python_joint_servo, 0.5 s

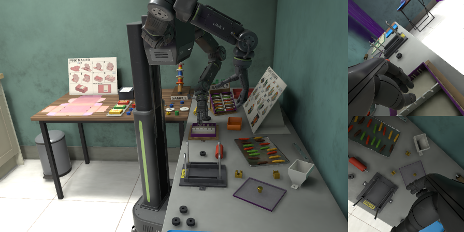R joints -42 129 21 99 119 -68 12, 421 -360 376, -70 -12 -71, 70 13 -71, 81, tips 13 -10 103, 18 89 104, 3 90 105, -11 90 102, -24 88 86. L joints 28 48 -108 119 -20 -29 47, 174 48 67, 6 -12 -99, -27 95 -14, 8, tips 13 -29 104, 20 -50 105, 5 -50 105, -8 -34 56, -18 -33 50. Torso joints 833. Base. Camera 649 -1371 716, -38 85 -37, 92 38 -6
right.servo_j([-0.740, 2.259, 0.361, 1.729, 2.080, -1.183, 0.215])
right.gripper.move(0.081)
right.move_thumb(0.013, -0.010, 0.103)
right.move_index(0.018, 0.089, 0.104)
right.move_middle(0.003, 0.090, 0.105)
right.move_ring(-0.011, 0.090, 0.102)
right.move_little(-0.024, 0.088, 0.086)
left.servo_j([0.493, 0.846, -1.891, 2.071, -0.357, -0.502, 0.823])
left.gripper.move(0.008)
left.move_thumb(0.013, -0.029, 0.104)
left.move_index(0.020, -0.050, 0.105)
left.move_middle(0.005, -0.050, 0.105)
left.move_ring(-0.008, -0.034, 0.056)
left.move_little(-0.018, -0.033, 0.050)
torso.move(0.833)
base.move(0.000, 0.000, 0.000)

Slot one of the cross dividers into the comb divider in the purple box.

right.servo_j([-0.738, 2.258, 0.360, 1.730, 2.079, -1.183, 0.216])
left.servo_j([0.583, 1.061, -1.829, 2.089, -0.538, -0.337, 0.767])
left.gripper.move(0.012)
left.move_thumb(0.013, -0.027, 0.104)
left.move_index(0.020, -0.052, 0.105)
left.move_middle(0.005, -0.052, 0.105)
left.move_ring(-0.008, -0.034, 0.055)
left.move_little(-0.018, -0.033, 0.049)
